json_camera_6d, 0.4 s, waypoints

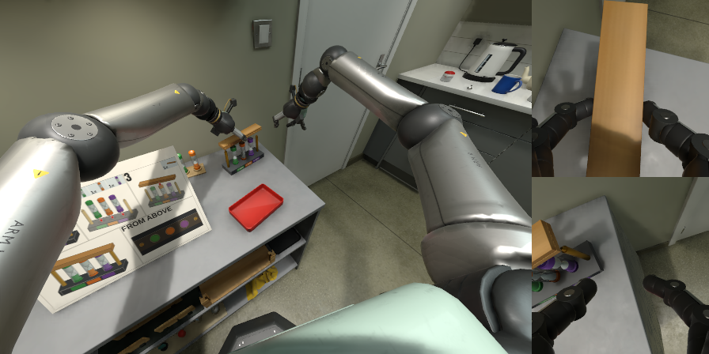R 74 -224 757, -33 26 91, 92 -12 37, 41, tips 0 -31 145, 23 98 133, 0 28 146, -23 98 133. L -109 -175 752, 45 24 86, 68 52 -51, 35, tips 0 25 144, 23 -86 142, 0 -28 146, -23 -84 143. Base. Camera 564, 0 -70 -71
{"right": {"position": [0.074, -0.224, 0.757], "rotation": [-0.206, -0.957, 0.202, 0.922, -0.121, 0.368], "gripper": 0.041, "thumb": [0.000, -0.031, 0.145], "index": [0.023, 0.098, 0.133], "middle": [0.000, 0.028, 0.146], "ring": [-0.023, 0.098, 0.133]}, "left": {"position": [-0.109, -0.175, 0.752], "rotation": [0.570, -0.818, -0.074, 0.684, 0.522, -0.508], "gripper": 0.035, "thumb": [0.000, 0.025, 0.144], "index": [0.023, -0.086, 0.142], "middle": [0.000, -0.028, 0.146], "ring": [-0.023, -0.084, 0.143]}, "base": [0.000, 0.000, 0.000]}

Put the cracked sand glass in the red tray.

{"right": {"position": [0.073, -0.225, 0.755], "rotation": [-0.206, -0.957, 0.202, 0.922, -0.121, 0.368], "gripper": 0.041, "thumb": [0.000, -0.030, 0.144], "index": [0.023, 0.102, 0.129], "middle": [0.000, 0.028, 0.147], "ring": [-0.023, 0.102, 0.129]}, "left": {"position": [-0.109, -0.172, 0.750], "rotation": [0.574, -0.816, -0.067, 0.684, 0.522, -0.510], "gripper": 0.020, "thumb": [0.000, -0.007, 0.130], "index": [0.023, -0.082, 0.144], "middle": [0.000, 0.018, 0.122], "ring": [-0.023, -0.081, 0.144]}, "base": [0.000, 0.000, -0.001]}
